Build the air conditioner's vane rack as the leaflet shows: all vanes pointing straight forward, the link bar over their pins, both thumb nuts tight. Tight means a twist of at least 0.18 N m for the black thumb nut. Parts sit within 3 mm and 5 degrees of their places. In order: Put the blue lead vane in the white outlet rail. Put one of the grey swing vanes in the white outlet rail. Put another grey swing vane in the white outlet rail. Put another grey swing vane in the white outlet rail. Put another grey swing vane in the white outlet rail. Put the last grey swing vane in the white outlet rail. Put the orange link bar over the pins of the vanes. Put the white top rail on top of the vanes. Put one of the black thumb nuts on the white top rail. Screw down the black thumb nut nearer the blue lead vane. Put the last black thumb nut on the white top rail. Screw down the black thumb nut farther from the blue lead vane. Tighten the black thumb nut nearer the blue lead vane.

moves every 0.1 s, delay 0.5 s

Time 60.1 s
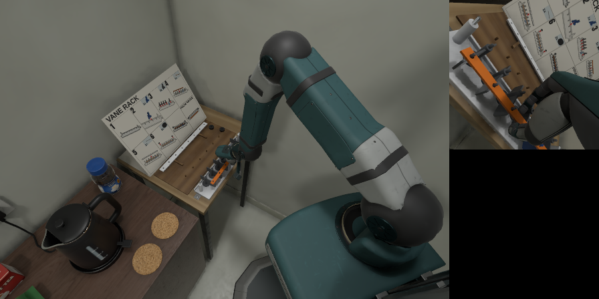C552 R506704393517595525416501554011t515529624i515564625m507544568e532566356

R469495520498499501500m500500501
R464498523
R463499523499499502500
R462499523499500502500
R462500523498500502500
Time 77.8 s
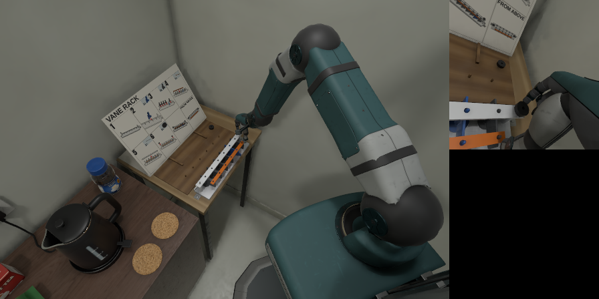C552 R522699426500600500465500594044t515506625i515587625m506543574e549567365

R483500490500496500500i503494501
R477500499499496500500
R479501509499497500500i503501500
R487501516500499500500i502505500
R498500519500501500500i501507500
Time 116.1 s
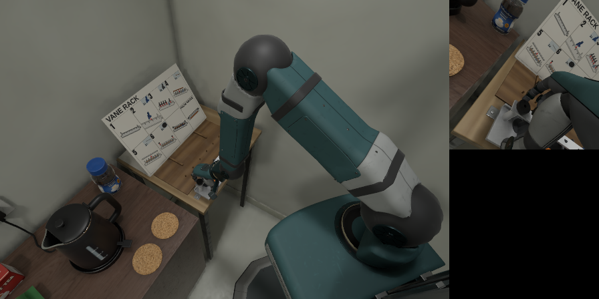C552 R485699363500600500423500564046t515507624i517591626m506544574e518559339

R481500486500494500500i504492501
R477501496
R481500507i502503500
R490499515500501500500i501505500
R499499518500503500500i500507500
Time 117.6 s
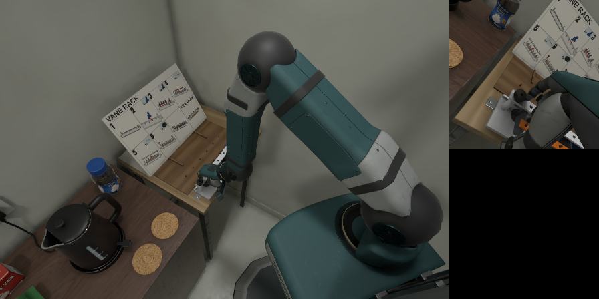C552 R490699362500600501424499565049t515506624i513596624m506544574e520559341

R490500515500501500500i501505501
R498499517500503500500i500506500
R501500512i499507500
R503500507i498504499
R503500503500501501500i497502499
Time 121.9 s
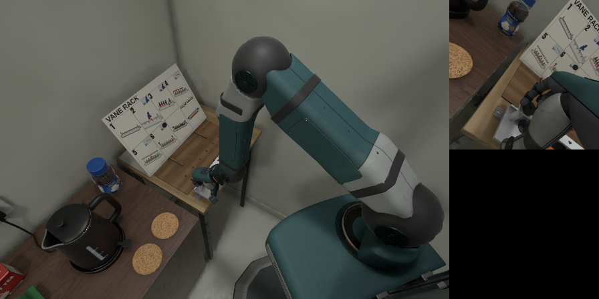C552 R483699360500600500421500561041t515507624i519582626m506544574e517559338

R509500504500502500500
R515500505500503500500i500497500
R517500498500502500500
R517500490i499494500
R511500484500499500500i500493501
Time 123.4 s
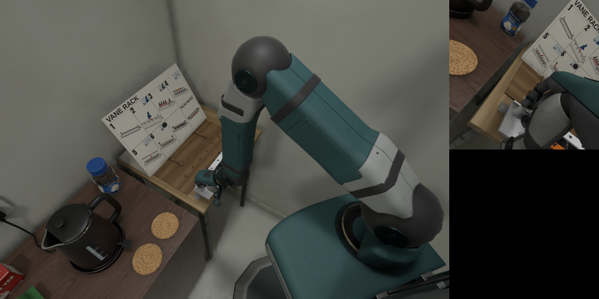C552 R485699357500600500420500561040t515506624i516579625m506544574e517559337

Ri494513498
Ri497501499
Ri500495500
R501500500i501494501
Ri501496501
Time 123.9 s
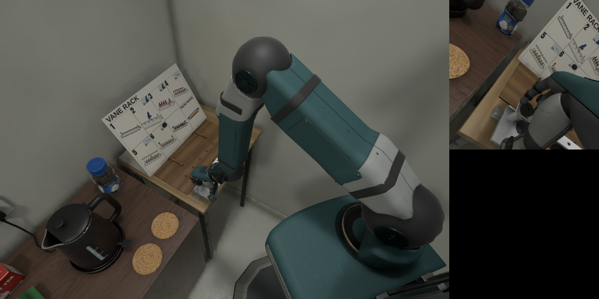C552 R483699361500600500422500562044t515507624i519587626m506544574e517559338

Ri500497500
Ri500497500
hold
hold
R508500503500502500500i501496501
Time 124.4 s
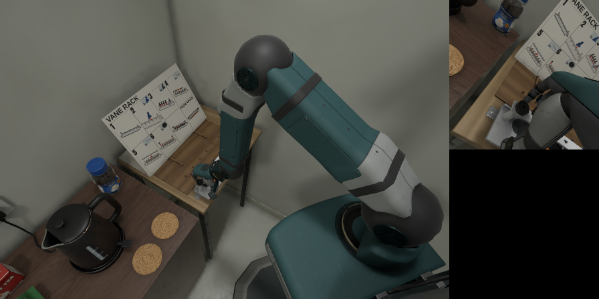C552 R483699363500600500422500563045t515506624i515590625m506544574e518559339

R516500504500503500500
R519499498500502500500
R518500491i500492500
R510500484500499500500i500492500
R502500481500497500500i501493500
R491500485500496500500
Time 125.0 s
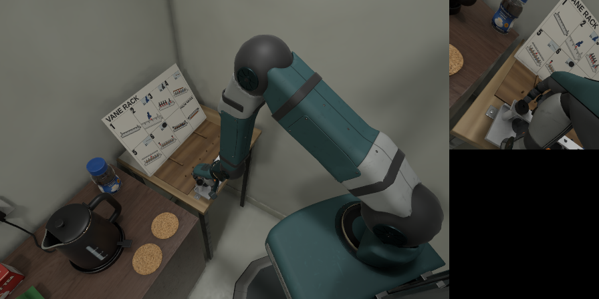C552 R485699363500600500423500564045t515506624i515590625m506544574e519559340

R484500491500495500500i500502500
R482500501i500504500
R484499509
R490499516500502500500i499507500
R496499520500503500500i498511500
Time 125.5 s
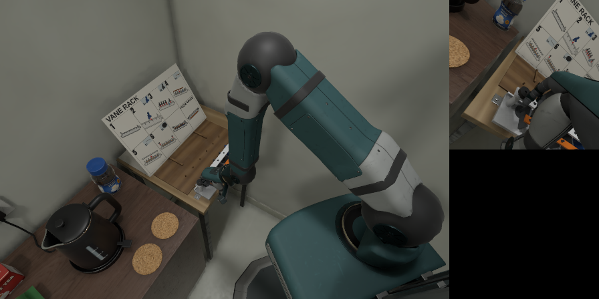C552 R491699358500600500423500564042t515506624i515584625m506544574e519558340

R500500517500503501500i497517500
Ri494522499
Ri492526498
R501500513i491529497
Ri490531496
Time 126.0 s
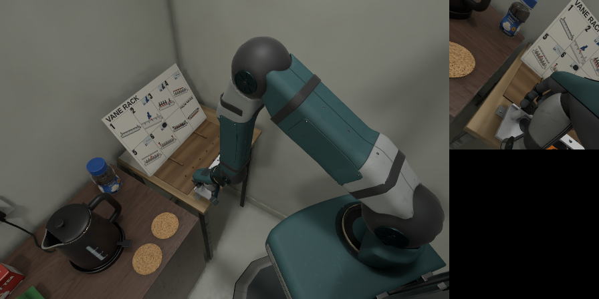C552 R484699358501600500421500561038t515507624i518575625m506544574e517559337

Ri489533495
Ri489535494
Ri488536493
R502500514t500506500i491516498
R504499505500501501500i495504500
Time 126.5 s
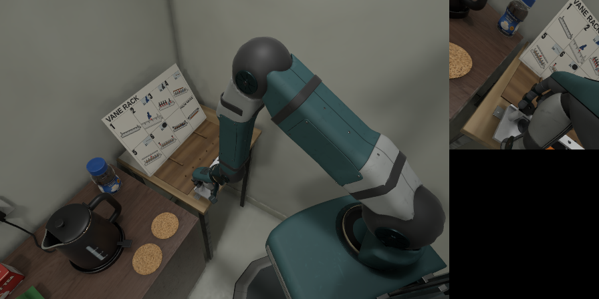C552 R483699359500600500421500561037t515507624i520573626m506544574e517559338

R508498494500500501500t500510500i497497500
R509494490500500500500t500512500
R507490491500499500500t500502500i500496500
R501492498504495499500t501514498i501484498m500500498
R496497505507490497500t502528492i503470492m500500497
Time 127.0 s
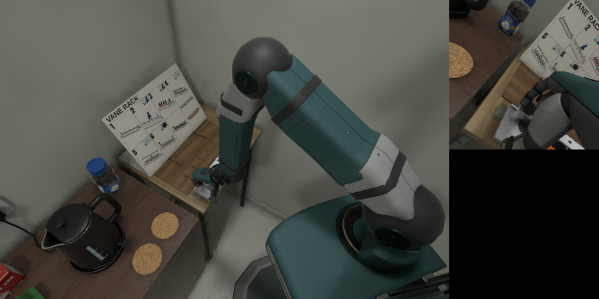C552 R483699359501600500421500561039t515508624i518580625m506544574e517559338

R494500508509487496500t500502500i500497500m500500501
R495500508509487495500m500500502
R495500508509487495500
R494500509510487496500i499505501
R494500509510488496500
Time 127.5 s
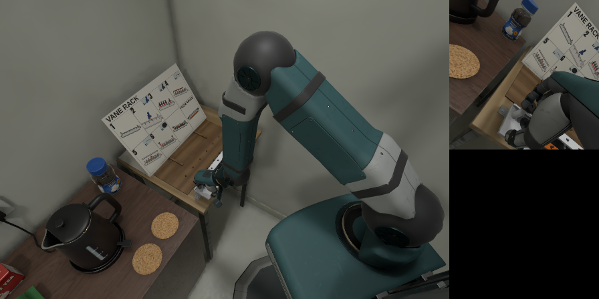C552 R485696355500600502418499557024t515520624i516574625m506544574e518556335

R494500508510488496500
R495500508510488496500
R496501508510488495500
R496503507508490496500
R497506505506493497500
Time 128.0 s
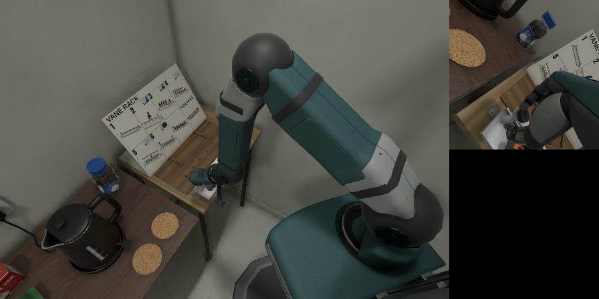C552 R482696360506598521406498535019t515523624i516571625m506544574e517557335

R498509502503496499500
R500510500
R500507500
R500502500500500500500
hold
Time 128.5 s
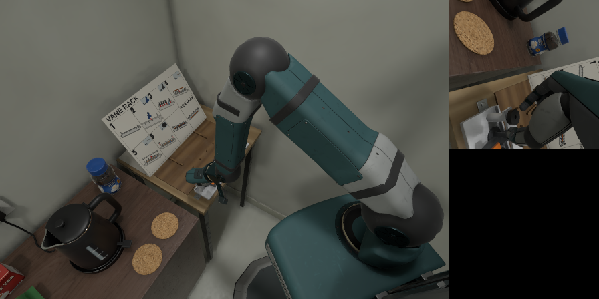C552 R480696365507592539401502514020t515522624i515571625m506544574e516559336

hold
hold
hold
R500500500
R499500500
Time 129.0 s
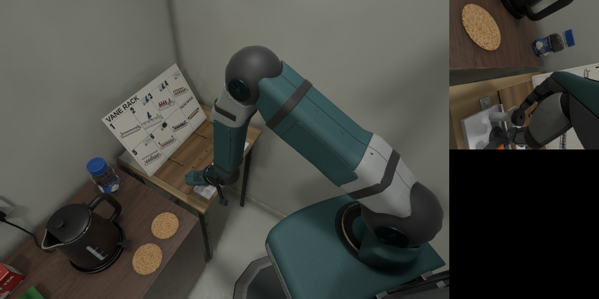C552 R479700366507591542401503511020t515522624i515571625m506544574e515563337

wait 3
Rt500505500i500495500
hold
Ri500494500
Rt500504500i500494500
Ri500499500
Rt500501500
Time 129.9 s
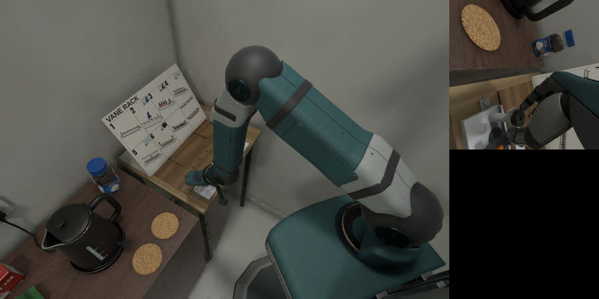C552 R479700366507591542401503510020t515522624i515571626m506544574e514563337

Rt501508498i502488497m500500499
Rt501518494i503477492m500500497
Rt503527490i505470488
Rm500500497
R501500501498503500500m500500497
R500500502493508501500t503527490m500500497
R500499502489513502500t504527490m500500497
R500499503489514502500
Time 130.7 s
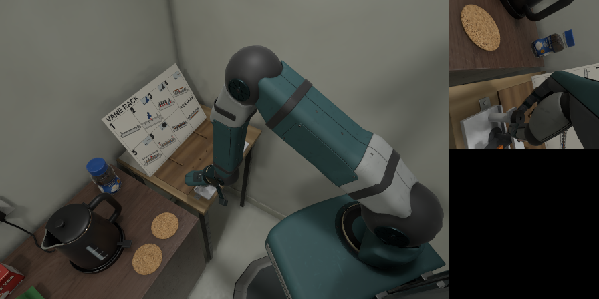C552 R479700366507591542401503510010t515529624i515564625m506544572e514563337

R501499504490513502500m500500497
R501499504491514503500
R502500504491514504500m500500497
R502500504491514504500
R502500503492513504500
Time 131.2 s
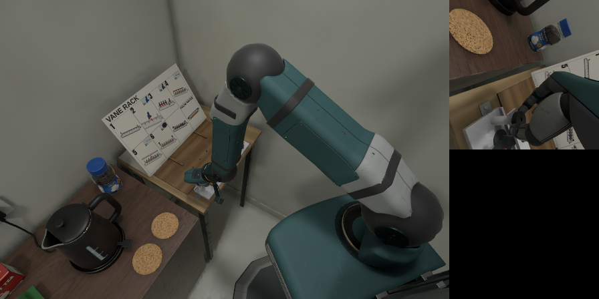C552 R478700365510595530403502523009t514529624i515563625m507544568e515562337

R502500502492513504500t506527490i505474489m500501498
R503500502492513504500
R503500503493513505500t509527490
R503500503493514505500
R503500502493514505500
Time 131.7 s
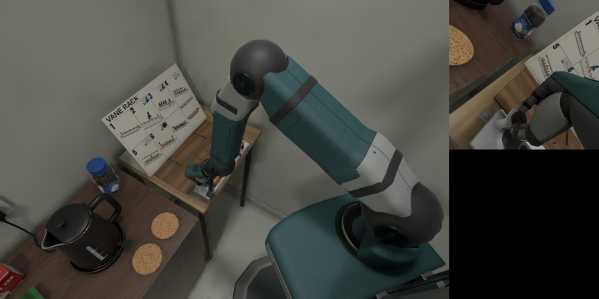C552 R478700366508599511411502546009t513529624i515562625m507544564e517561338

R504500502494514506500
R504500502494514506500t512527489
R504500502494514506500
R505500502494514507500
R505500502495514508500t515526490
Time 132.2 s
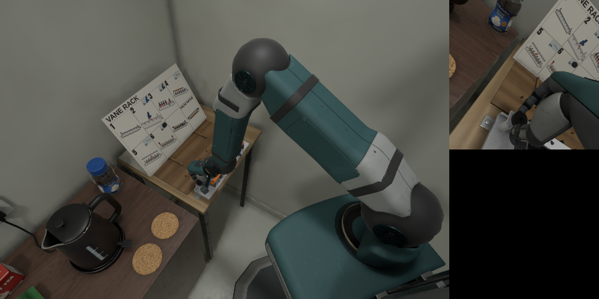C552 R478700366500600496425503566009t510530624i515562625m507545562e518561339

R505501502495514508500
R505501502495514509500
R506501501495514509500t517526490
R505501501496511508500
R505501501498507504500
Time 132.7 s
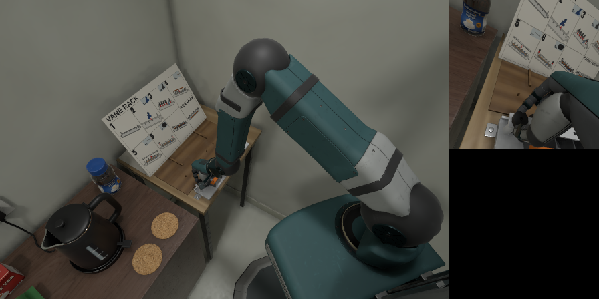C552 R478700366485598487443503582008t508531623i516562625m507545562e518561341

R504500501499503501500t518526490
hold
hold
Rt511515496i501485495
Rt501501500i500498500
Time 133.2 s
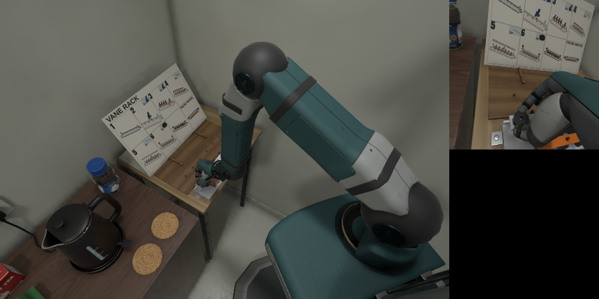C552 R478700366467593484462502592008t508531623i516562625m507545562e518564342

Rt500498500i500502500
Rt500496500i500503500
Rt503492500i500506499m500499502
Rt505493501i499506499m500499506
R501500501t505495501i499505499m500500507
Rt504498501i499502500m500500506
Rm499500506
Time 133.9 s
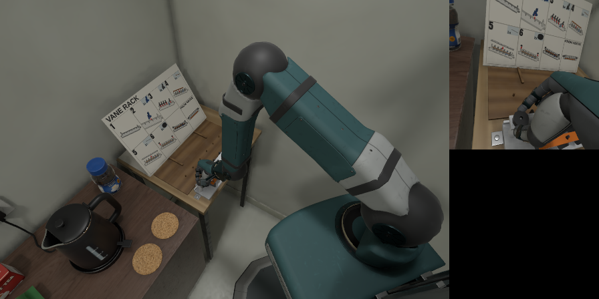C552 R479700366467593484463503593010t507530623i516565626m507545562e518564342

Rt502500501
R500499500502497499500i500499500m500500502
R499499500505492496500m500500501
R498499499507488494500m500500501
R498500499509486493500
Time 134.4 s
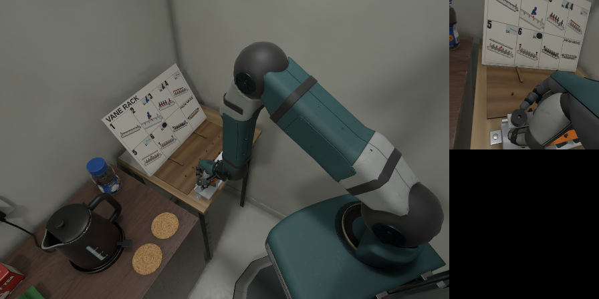C552 R479700366467593484463503593021t513522624i515572625m507544569e518564343

R499500499509486493500
R499499499509486493500
R498499498509486493500
R498500498508486493500
R498500498508487493500
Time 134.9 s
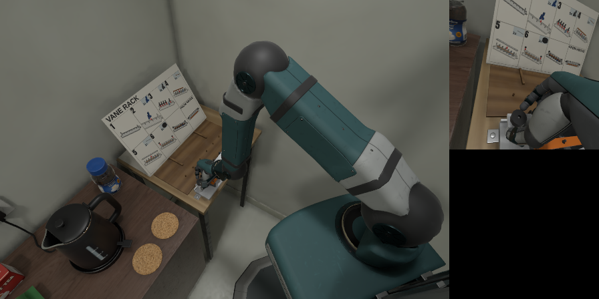C552 R479700367473595487454499589021t515522625i515572625m506544574e518563342

R499500498509486494500
R499500498509486494500
R499500498509486493500
R499500498509486493500
R499500498508487494500
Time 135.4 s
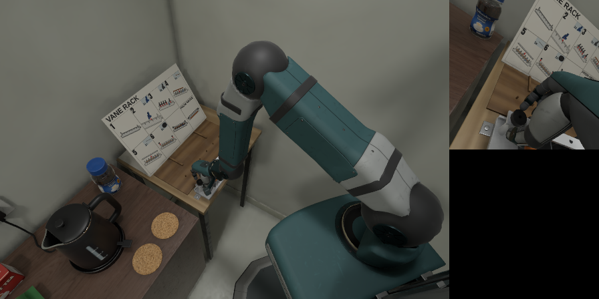C552 R479700366489599498431493572021t515522625i515572625m506544574e518563341

R499500498508487494500
R499500498509486494500
R499500498509486494500
R500501498509487494500
R500501498509487494500
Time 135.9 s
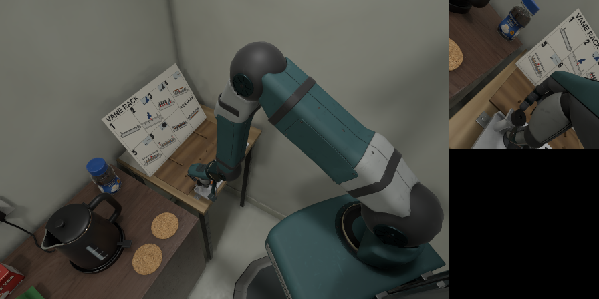C552 R479700366500599514414493550021t515522625i515572625m506544574e516562339

R500501498509487494500
R500500499507489495500
R500500499
hold
R500500500500500500500
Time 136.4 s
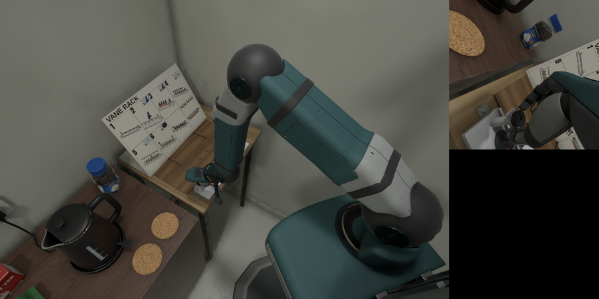C552 R479700366506595531403497525021t515522625i515572625m506544574e515562338

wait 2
Rt500506499i500496500
hold
Rt500505500i500496500
Rt500503500i500496500
Rt500503500i500496500
Rt500499500i500496500
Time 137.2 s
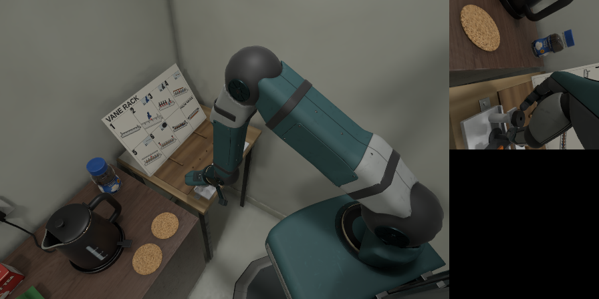C552 R479700366507591542401502511021t515522625i515572625m506544574e514563337

Ri500495500
Rt500504499i500496499
Rt502516496i502486495m500500498
Rt503526492i504477491m500500497
R500500500497502500500t503528490i504475489m500500497
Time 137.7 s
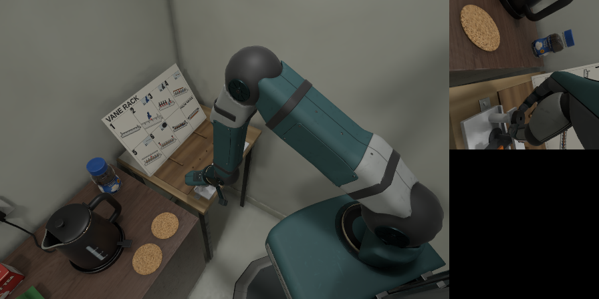C552 R479700366507591542401502511012t515528624i516566625m506544574e514563337

R500499501493508500500i504474489m500500497
R500499502490512501500m500500497
R500499503489513502500m500500497
R500499503490514503500t506528489m500500497
R501499503491514503500
R501499503491513503500t508528489m500500497
R501499504492513503500
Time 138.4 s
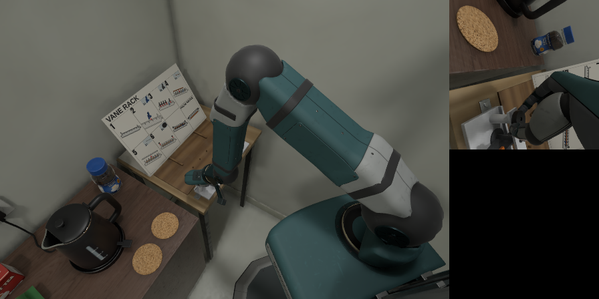C552 R479700366508593537401503516009t514530624i515563625m506544570e515562337

R502499504492514504500t511529489i504476490m500500497
R503499503492514504500
R503499503493513504500t514529489m500501498
R503499504493513505500
R503500504493514505500
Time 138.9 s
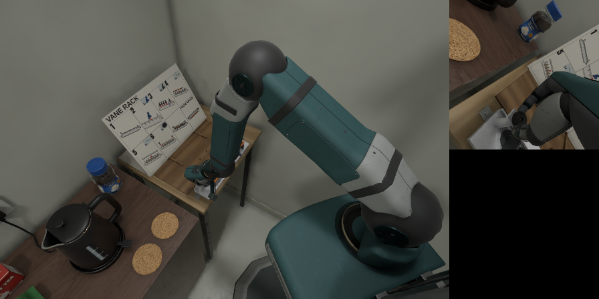C552 R478700366510598516408503539009t509529624i516562625m506544566e516561338

R503500504493514505500
R504500504494514506500
R504500504494514506500
R504500504494514506500
R505500505495514507500t512527489
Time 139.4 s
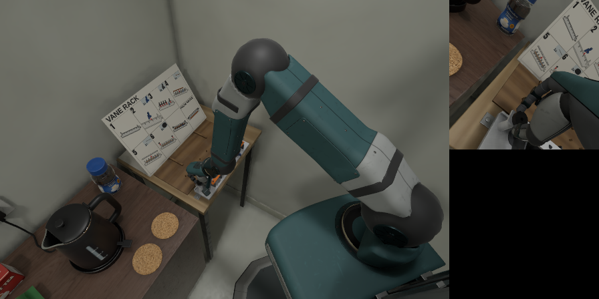C552 R478700366504600500420503560008t513531624i519562625m506545563e517560339

R505500505495514508500
R505500504495514508500
R506500504495514509500
R507500505495514510500t514527489i500476489
R508500504496512508500t499523490i501476489
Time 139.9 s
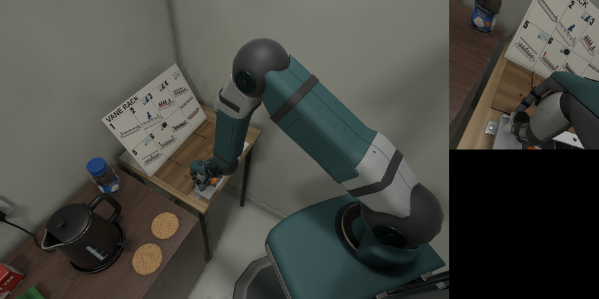C552 R478700365491599488437503578007t511532623i519562625m506545562e518561340

hold
hold
hold
hold
R509496504t500521492i502481492m500500501
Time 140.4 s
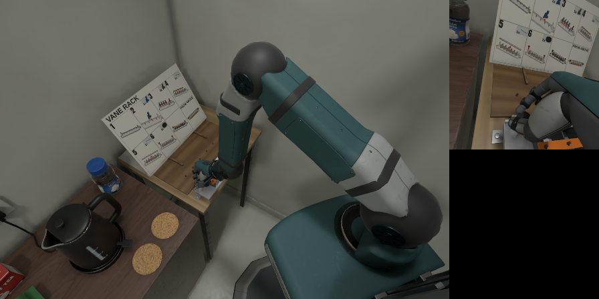C552 R478700365471594484458503591000t522536623i522558624m506545562e518563342

R509493504t499509497i500493497m500499505
R509491504t498494500i498507500m500501507
R507489504t497488501i496513501m500499509
Rt497489501i497511501m500499507
R501497500i497508501
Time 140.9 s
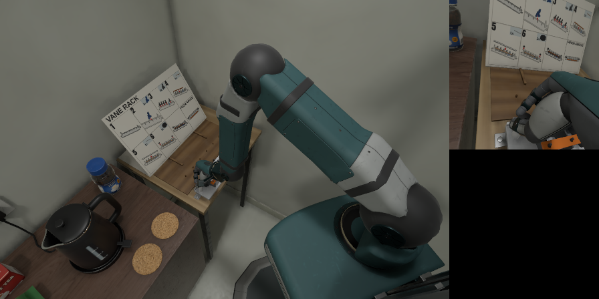C552 R477700366467593484462503592001t518535623i518557624m506545562e518564342

Rt499497500i498502500
R499500499501499499500i500500499
R500499499504494497500t500501500
R499499499507489495500
R498500499508487493500
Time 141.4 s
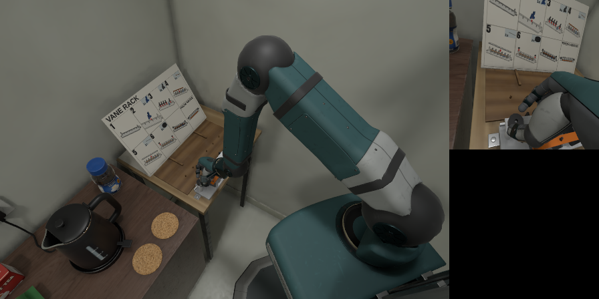C552 R480696367467593484463503593017t516524624i516570626m506544573e520561342

R499500500508487493500
R500500500508487493500
R499499499509486494500
R498499498509486494500
R499500499508487493500
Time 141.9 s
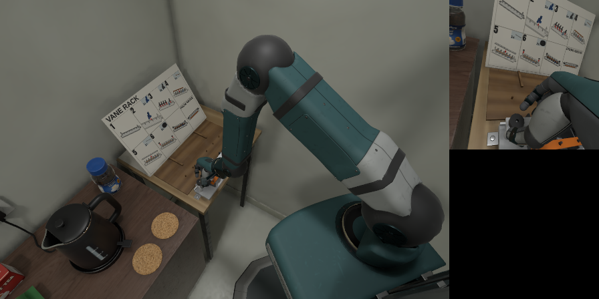C552 R479696366472595486455500589020t515522624i515572625m506543574e519560341

R499500499508487493500
R498500498509486494500
R498500498509486494500
R499500498508487494500
R499500498508487494500
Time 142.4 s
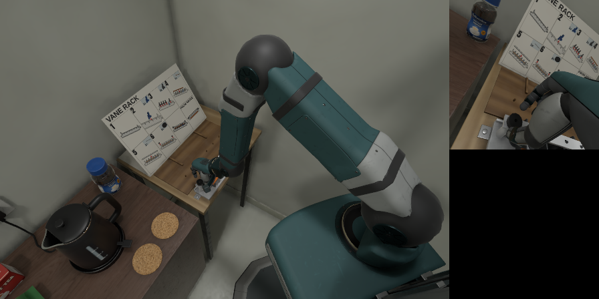C552 R479696366487599497433493574020t515523624i515572625m506543574e519560340

R499500498509487494500
R499500498509486493500
R500500498509486493500
R499500498509487494500
R499500498508487494500
